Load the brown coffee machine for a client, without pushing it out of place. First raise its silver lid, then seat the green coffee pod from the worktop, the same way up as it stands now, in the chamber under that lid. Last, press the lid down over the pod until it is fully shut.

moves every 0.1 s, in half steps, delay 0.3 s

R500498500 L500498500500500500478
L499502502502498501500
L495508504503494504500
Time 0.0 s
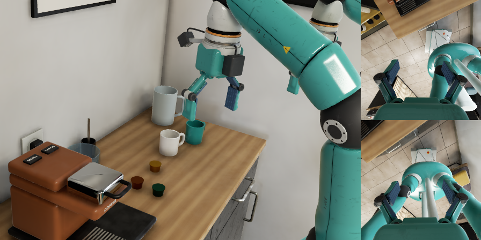C525 R589578478500600500578500563096e652555482 L529578429500600500578500563096e578556389

L489518508505488507500
L481530515510482512500
L475540521512478515500
L474546523515474519500
L472548524517472520500
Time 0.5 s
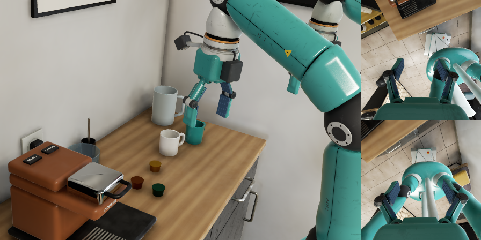C525 R589578478500600500578500563096e652555482 L528582431496600503573501568074e579556388

L472548524515472519500
L472548524515472519500
L471548525516472522500
L472546524516472522500
L472546524515472519500
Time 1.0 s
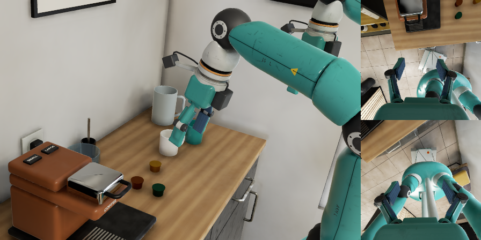C525 R589578478500600500578500563096e652555482 L520596437477597513554502584074e584557383

L469550524515472519500
L466552525515472519500
L467554523515472519500
L468554522514472521500
L472552519516472522500
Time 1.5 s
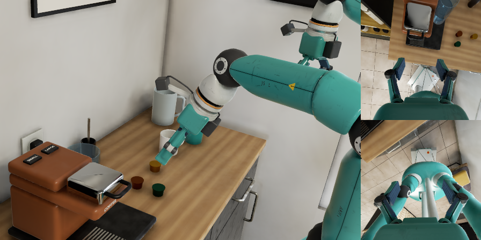C525 R589578478500600500578500563096e652555482 L511610444456588516529497596074e586557381

L473552517517472520500
L472550515515472519500
L473550513514472521500
L477546510515474519500
L481538506513476518500
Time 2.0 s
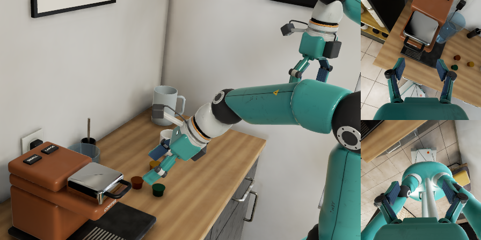C525 R589578478500600500578500563096e652555482 L503625449436576514505486599074e581556386

L486528504510482515500
L492516502509488509500
L496506500504492505500
L498500499
hold
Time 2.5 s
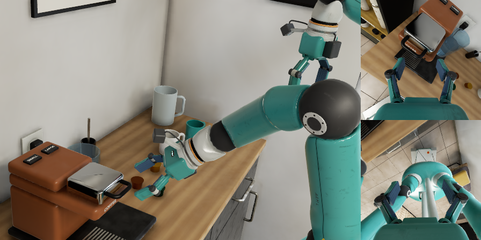C525 R589578479500600500578500563096e652555482 L498636452424564507487475596074e571557396

hold
hold
L500498500
L501496498
hold
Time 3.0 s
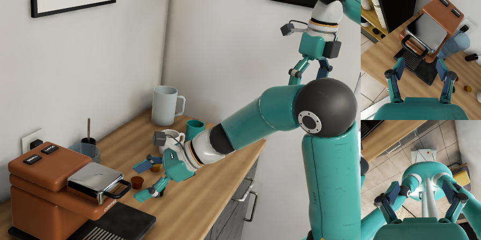C525 R589578478500600500578500563096e652555482 L497637452423563506485473595074e570557398

L501496498
hold
hold
L493502501
L486506501
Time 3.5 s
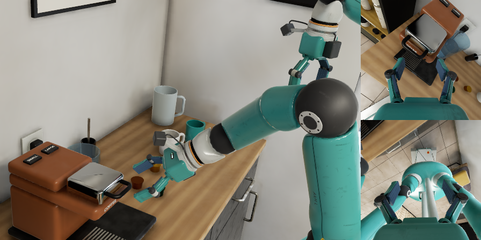C525 R589578478500600500578500563096e652555482 L497637452423563506485473595074e570557398

L478512504
L473518504
L469520504
L470518505
L478516502
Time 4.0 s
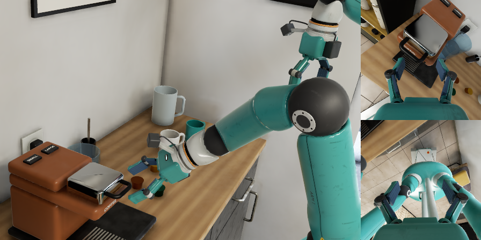C525 R589578478500600500578500563096e652555482 L494639452423563506485473595074e568557400

L487512500499500502500
L490506497491498504500
L494498494482498509500
L497492494473498513500
L498492495470498514500
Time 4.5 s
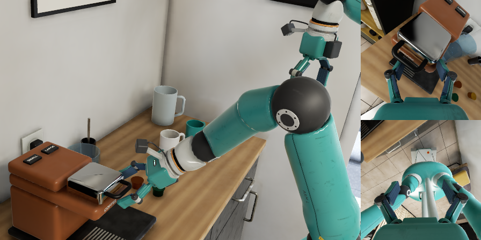C525 R589578479500600500578500563096e652555482 L488644453422562506486474596075e562559404

L499492497467500514500
L498492499461502513500
L499494502458502512500
L499500502466500509500
L500504500
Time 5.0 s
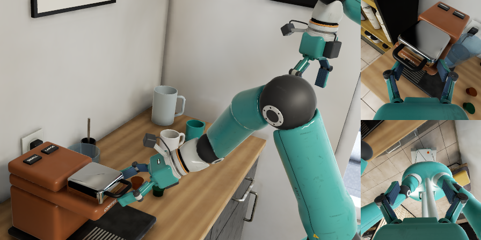C525 R589578478500600500578500563096e652555482 L488642453415551492487493599074e559561410

R498498499 L498508499489500499500
hold
hold
L499498502499500493506
L497484505504502488500
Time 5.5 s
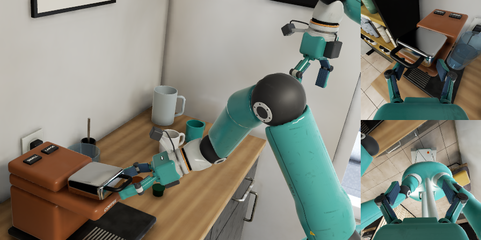C525 R590578478500600500578500563096e652555482 L488641454411543484487508599074e556563417

L498460512508504489500
L499440515512506486500
L495426513509508487500
L489420512504510488500
L476418515500512487500
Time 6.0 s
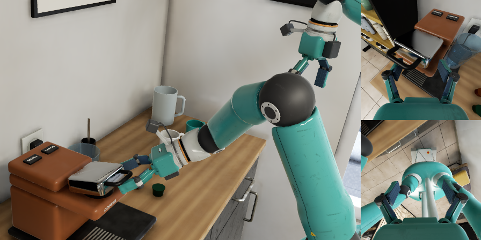C525 R589578479500600500578500563096e652555482 L487636456414551488489504599081e559561413

L465418520500514487500
L453424525500514487500
L445434527500514487500
L438448533500514487500
L438460533499514488500
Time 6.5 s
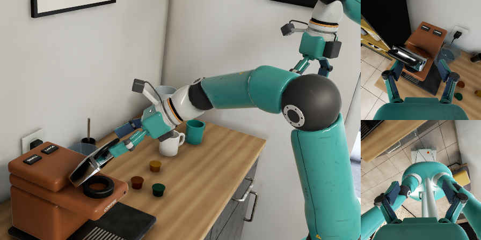C525 R589578478500600500578500563096e652555482 L481614460421561499500501600080e566558404

L453474525500510491500
L469484515500506496500
L486490506
hold
L500498500
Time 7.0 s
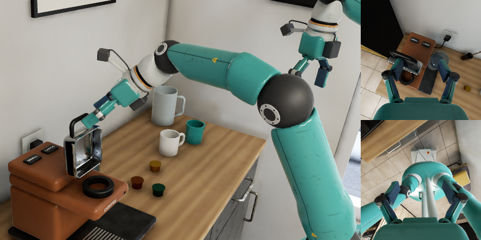C525 R589578479500600500578500563096e652555482 L467604468429570507510500599081e558561412

hold
hold
hold
L512494495498502499500
L528492490499504497500
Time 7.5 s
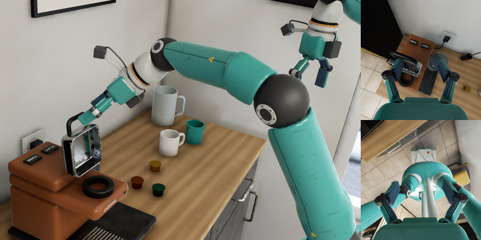C525 R589578478500600500578500563096e652555482 L465603469429570508511500599081e557562413

L552490491499506493500
L574492501497510489481
L578508532495512488500
L572528561496512486500
L561548573496514486500
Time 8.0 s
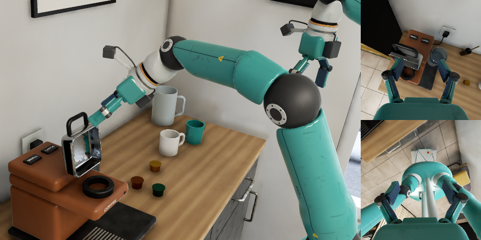C525 R589578478500600500578500563096e652555482 L473602468432573510515500599081e560560410

L553562571496514486500
L544572566496512486500
L540576562498510487500
L535580562497510489500
L533582558497512489500
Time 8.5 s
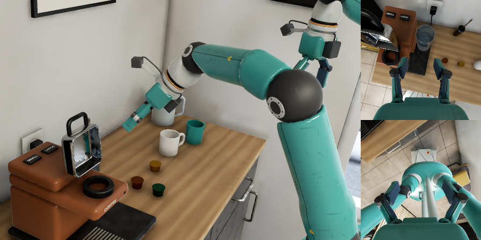C525 R589578479500600500578500563096e652555482 L491614484443581514527503596061e562559414

L531582557498512487500
L531582557498512487500
L533582558497512489500
L533582558498510492500
L530584554498510490500
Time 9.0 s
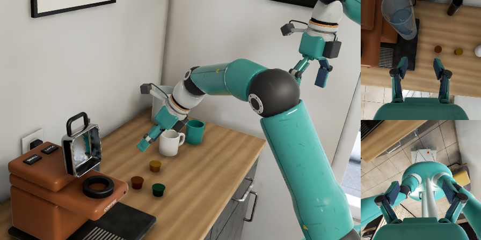C525 R589578478500600500578500563096e652555482 L500637501454587516537502593061e557564428

L528586549497510489500
L523584542497510489500
L519576533498512490500
L511556517498510492500
L506534506499506493500
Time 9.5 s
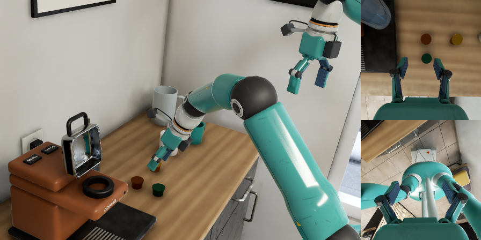C525 R589578478500600500578500563096e652555482 L508661516464592517546502589062e552574444

L502514501
hold
hold
L501496498
L501498498
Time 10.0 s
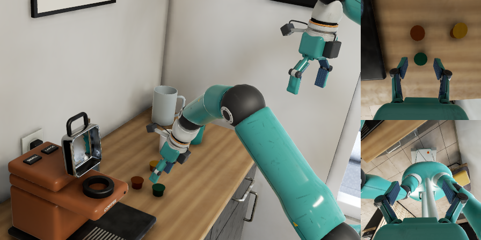C525 R589578478500600500578500563096e652555482 L510673520471594518551500586062e549582451

L501508498
L502522496
L502534496
L503540499
L503536499
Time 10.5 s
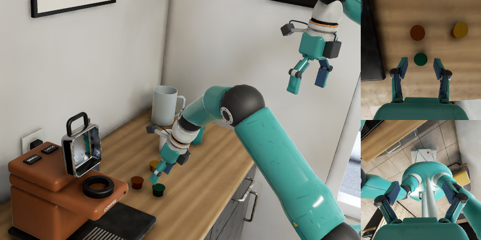C525 R589578478500600500578500563096e652555482 L510675519471594518551500586061e549582451

L500526500
L500512500
L501502498
L501498498
L501496498500500500473
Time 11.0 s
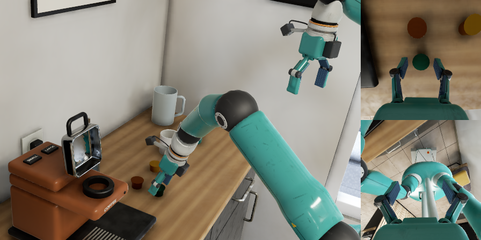C525 R589578479500600500578500563096e652555482 L510684519471594518551500586062e546586454

hold
hold
L500498500
hold
hold
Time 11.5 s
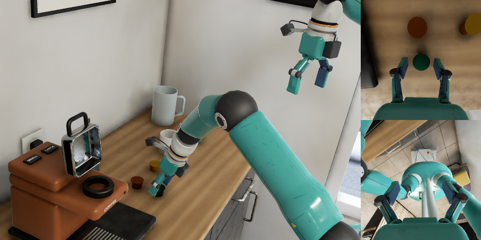C525 R589578479500600500578500563096e652555482 L510684519471594518551500586058e546587454

L501496498
L501486498
L501470498
L498444495
L496424486500498500500
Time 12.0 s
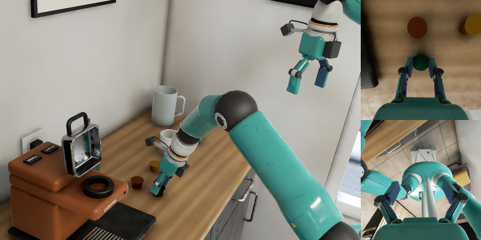C525 R589578479500600500578500563096e652555482 L510684519471594518551500586036e546587454

L491412470
L485410456500496500500
L479416441
L477424431498498499500
L475426428498496499500
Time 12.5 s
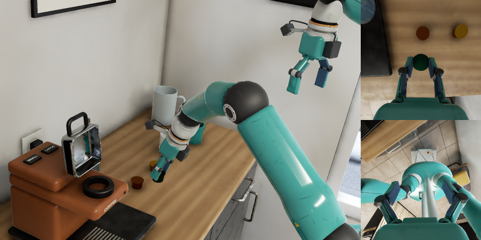C525 R589578479500600500578500563096e652555482 L508666514470594518550500587036e549578447

L475426428
L475426428500496500500
L473428427
L470434425499498502500
L464442422499496502500
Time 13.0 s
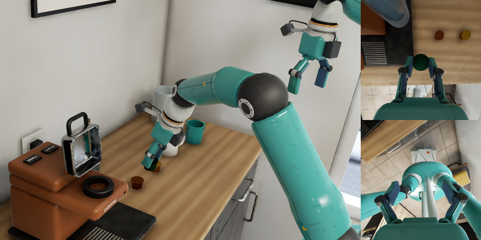C525 R589578479500600500578500563096e652555482 L502645496470594517547500588036e553567429

L457452418498496499500
L449464417498496499500
L443478415500496500500
L439488418500496500500
L442496426
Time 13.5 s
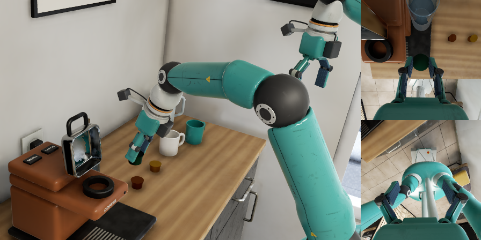C525 R589578478500600500578500563096e652555482 L492630474470594515545500590036e557562414

L448502436499498502500
L464502454499498502500
L480500474
L490498488
L496498495
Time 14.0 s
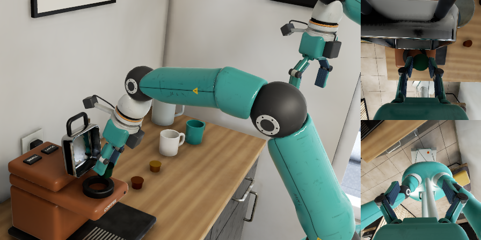C525 R589578478500600500578500563096e652555482 L476629454469594515542500591036e555563407

L499498497500498500500
hold
hold
hold
L502506501
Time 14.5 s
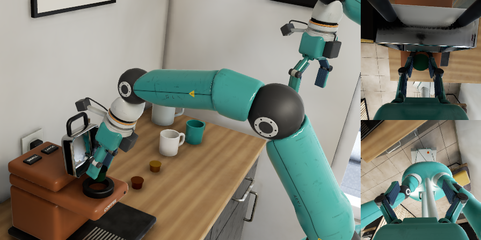C525 R589578478500600500578500563096e652555482 L474629452469594514542500591036e554564406

L502516501
L501522498
L501524498
L501522498
L501518498
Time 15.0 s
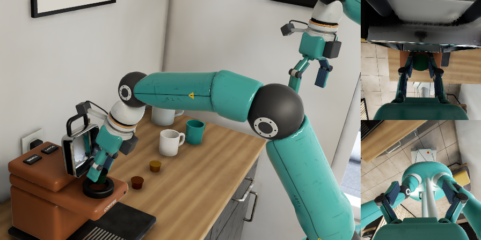C525 R589578478500600500578500563096e652555482 L474632452469594514541500591036e553564407

L501508498
hold
hold
L501498498500500500513
hold
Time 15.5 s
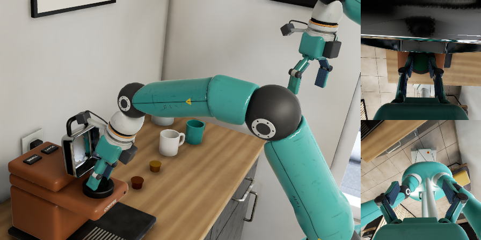C525 R589578478500600500578500563096e652555482 L475637452469594514541500591036e552565407

hold
hold
hold
hold
L502490501
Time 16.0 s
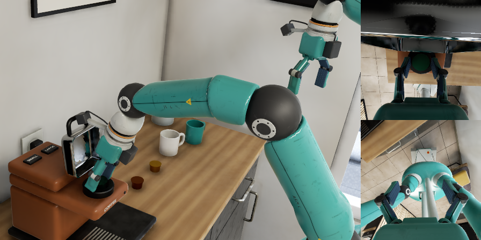C525 R589578478500600500578500563096e652555482 L475637451469594514541500591049e552565406

L503480499
L506462497
L510440494503500504500
L506424497502502508500
L499420502502502508500
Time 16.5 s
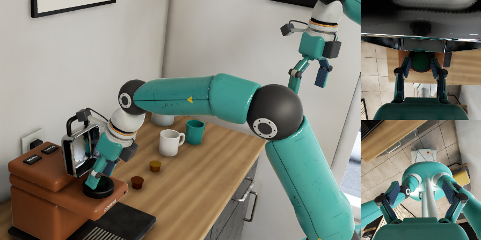C525 R589578479500600500578500563096e652555482 L475634451469594514541500591049e553564406

L491432504503500506500
L491456504503500504500
L495476502501500503500
hold
hold
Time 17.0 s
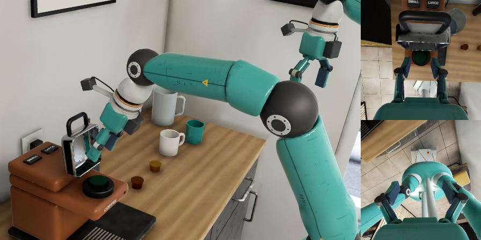C525 R589578478500600500578500563096e652555482 L475616451463591517542500591049e558562404

L500498500
hold
L500492500502500501464
L499478502501500503500
L496456503502500505500
L492432502503500506500
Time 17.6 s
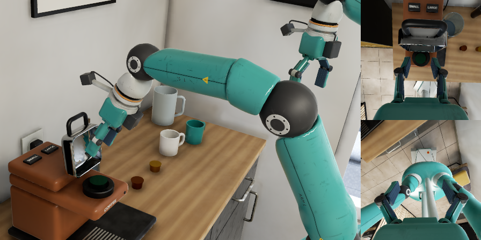C525 R589578478500600500578500563096e652555482 L474614452463591517542500591049e558562405

L477418510504500509500
L452420522505500512500
L431442532505502512500
L416470539506502510500
L426502533504500509500
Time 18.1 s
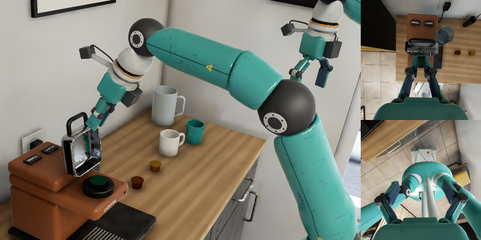C525 R589578478500600500578500563096e652555482 L470598453457588520542500591013e557562406

L455530521
L480536508502500505500
L497530501
L508518493
L519506490
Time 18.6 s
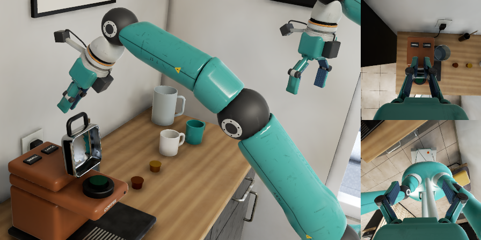C525 R589578479500600500578500563096e652555482 L454597462451584523543500590013e543572419

L533498484498500495500
L552496475497500489500
L566504469492500485500
L576514463490500481500
L579526462489500478500
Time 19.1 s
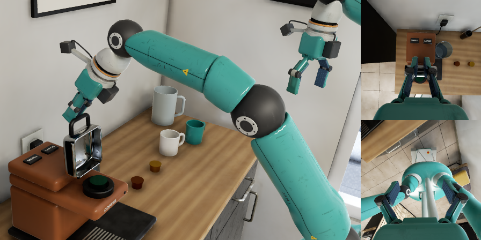C525 R589578479500600500578500563096e652555482 L459601459452585523543500590013e548568414

L576540463490500477500
L570552467490500477500
L563562470489500478500
L553568476491500479500
L543574480491500479500
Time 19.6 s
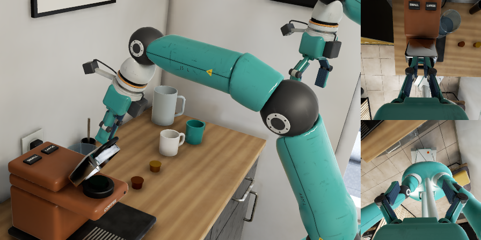C525 R589578478500600500578500563096e652555482 L479608449469594515543500590013e558561405

L528570485491500482500
L513558493495500488500
L504542497498500495500
L501528498499500497500
L500520500
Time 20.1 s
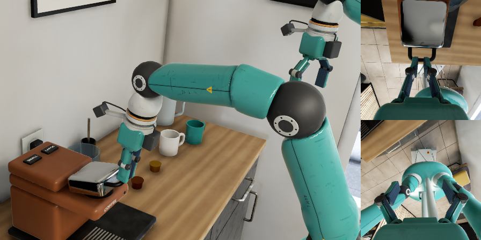C525 R589578478500600500578500563096e652555482 L491628444486599507543500590013e560561402

L500516500
L500520500
L500524500
L500526500
hold
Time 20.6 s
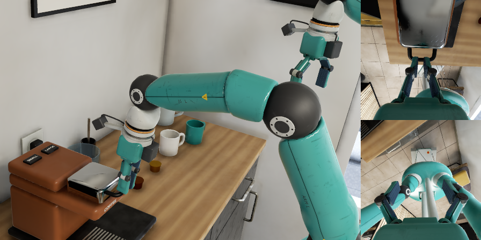C525 R590578478500600500578500563096e652555482 L491633444486599506543500590013e558562403

hold
L500530500
L500532500
hold
hold
L500526500
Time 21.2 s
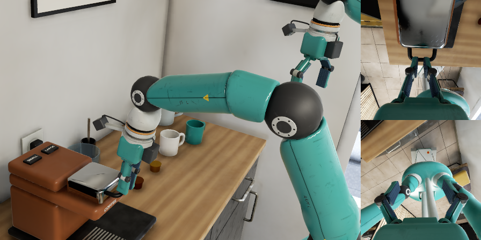C525 R590578478499600500578501563096e652555482 L491634444485599507543500590013e558561403

hold
L500522500
L500500500
L504472497497500496540
L515442492498500499540
L532422487500500500540
L543424482500500500540
